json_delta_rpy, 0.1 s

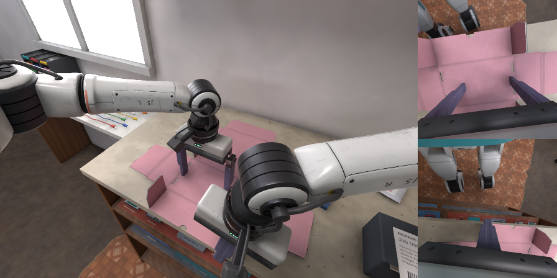R 306 32 47, 4 17 -98, 27 95 17, 0. L 496 115 15, 0 0 -100, 28 96 0, 128. Base. Camera 150 20 469, 74 18 -65, 23 -97 0

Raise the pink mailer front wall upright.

{"right": {"position": {"x": 0.5, "y": 0.2, "z": -0.8}}}
